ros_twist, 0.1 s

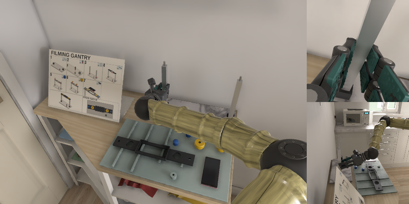R 894 146 151, 91 25 -33, 26 -97 -1, 19. Camera 232 -277 765, 61 44 -66, 56 -83 -5

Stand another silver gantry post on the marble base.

twist: {linear: {x: 0.003, y: 0.001, z: -0.022}, angular: {x: 0.00, y: 0.00, z: 0.00}}
gripper: {position: 0.000}
